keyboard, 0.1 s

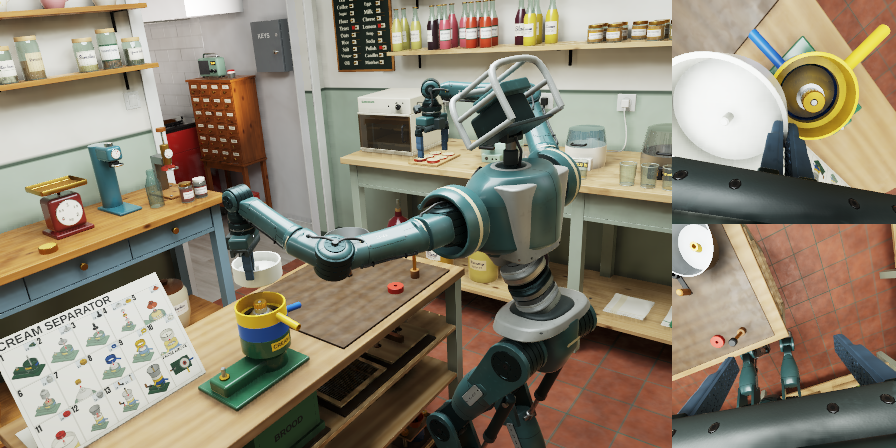R 287 473 1909, 0 100 0, 77 0 64, 110. L -282 614 1339, 0 100 1, -14 1 -99, 4. Base. Camera 870, -3 35 94, 100 10 0

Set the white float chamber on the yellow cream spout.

L> d1 r4 s21 e3 x4
